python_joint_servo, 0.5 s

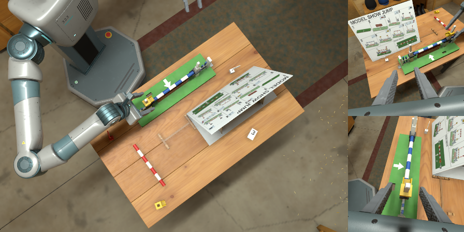R joints 83 57 -79 127 -91 61 1, 528 -150 980, 21 53 -82, 93 -37 0, 73. L joints 80 70 -45 132 -84 81 24, 508 262 1151, 49 -42 -77, -64 -76 0, 44. Torso joints 667. Base. Camera 760 -302 2292, -7 12 -99, 85 53 1
right.servo_j([1.448, 0.996, -1.386, 2.210, -1.582, 1.073, 0.022])
right.gripper.move(0.073)
left.servo_j([1.392, 1.214, -0.785, 2.299, -1.462, 1.420, 0.412])
left.gripper.move(0.044)
torso.move(0.667)
base.move(0.000, 0.000, 0.000)

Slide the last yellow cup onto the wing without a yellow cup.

right.servo_j([1.517, 1.081, -1.356, 2.243, -1.571, 1.142, 0.151])
left.servo_j([1.388, 1.215, -0.786, 2.302, -1.465, 1.417, 0.413])
torso.move(0.668)
